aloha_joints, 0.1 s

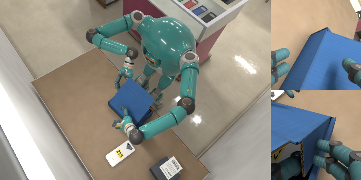R joints 109 42 -63 127 49 -91 171, 484 55 103, 67 32 -68, 43 -90 0, 0, tips 0 -11 145, 12 8 146, -12 2 144. L joints 114 64 -88 57 -25 86 -125, 600 174 109, -19 -76 -62, -67 -36 65, 75, tips 0 47 145, 12 -45 146, -12 -46 147. Torso joints 392. Base. Camera 830 462 1134, -36 -30 -89, -73 68 6
[1.990, 1.119, -1.532, 0.989, -0.431, 1.502, -2.186, 0.60, 0.000, 0.047, 0.145, 0.012, -0.045, 0.146, -0.012, -0.046, 0.147, 1.907, 0.724, -1.105, 2.222, 0.848, -1.591, 2.977, 0.00, 0.000, -0.011, 0.145, 0.012, 0.008, 0.146, -0.012, 0.002, 0.144, 0.392, 0.000, 0.000, 0.000]

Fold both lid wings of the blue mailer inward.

[1.977, 1.095, -1.529, 1.013, -0.431, 1.478, -2.161, 0.60, 0.000, 0.047, 0.145, 0.012, -0.046, 0.146, -0.012, -0.046, 0.147, 1.902, 0.728, -1.107, 2.218, 0.854, -1.583, 2.966, 0.00, 0.000, 0.015, 0.130, 0.012, -0.012, 0.135, -0.012, -0.010, 0.138, 0.392, 0.000, 0.000, 0.000]
